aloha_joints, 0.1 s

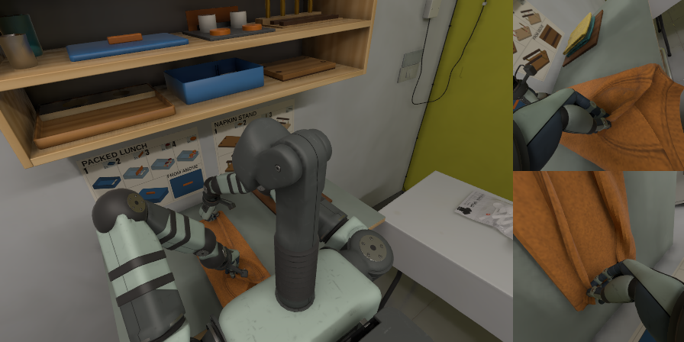R joints 111 -9 17 55 14 -34 -96, 665 -85 27, 38 -51 -77, 8 85 -52, 0, tips 14 36 105, 17 48 105, 3 40 106, -11 39 102. L joints 134 4 43 130 20 18 -23, 371 -13 38, -5 6 -100, -69 72 8, 0, tips 12 -32 106, 18 -41 105, 3 -41 106, -11 -38 103. Torso joints 665. Base. Camera -167 189 800, 72 -42 -55, -53 -84 -6
[2.341, 0.063, 0.759, 2.270, 0.356, 0.311, -0.398, 0.00, 0.012, -0.032, 0.106, 0.018, -0.041, 0.105, 0.003, -0.041, 0.106, -0.011, -0.038, 0.103, 1.941, -0.164, 0.303, 0.952, 0.242, -0.594, -1.681, 0.00, 0.014, 0.036, 0.105, 0.017, 0.048, 0.105, 0.003, 0.040, 0.106, -0.011, 0.039, 0.102, 0.665, 0.000, 0.000, 0.000]

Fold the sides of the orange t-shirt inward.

[2.331, 0.067, 0.748, 2.271, 0.352, 0.318, -0.411, 0.00, 0.014, -0.052, 0.098, 0.017, -0.030, 0.100, 0.004, -0.037, 0.104, -0.011, -0.039, 0.102, 1.938, -0.171, 0.297, 0.948, 0.241, -0.591, -1.685, 0.00, 0.014, 0.054, 0.098, 0.017, 0.040, 0.102, 0.004, 0.033, 0.102, -0.011, 0.039, 0.102, 0.665, 0.000, 0.000, 0.000]
